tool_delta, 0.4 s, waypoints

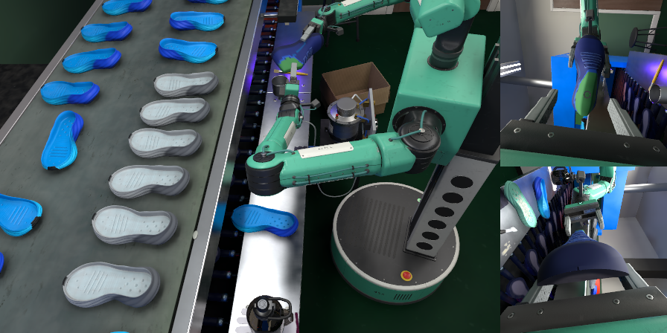R 115 880 1268, -55 8 -83, 8 -99 -15, 89. L 65 889 1119, 14 -14 98, -9 98 15, 82. Base. Camera 1920, -8 78 62, 99 11 0

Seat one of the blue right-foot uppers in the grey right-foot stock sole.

R499501499499500500490 L503513578497500497500 B500500500
